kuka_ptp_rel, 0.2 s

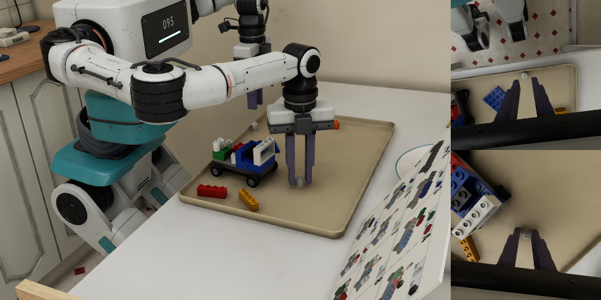R joints 88 26 -91 88 -92 87 -54, 493 -103 776, 0 0 -100, 90 44 0, 24. L joints 103 44 -95 135 99 -86 -94, 301 142 836, 1 0 -100, 7 100 0, 25. Torso joints 234. Base. Camera 744 -976 1310, -39 80 -45, 91 40 -7

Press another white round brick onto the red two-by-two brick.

R: PTP_REL {A1 0.09, A2 0.03, A3 -0.19, A4 0.53, A5 -0.43, A6 0.04, A7 0.51}
R: GRIP(0.4)
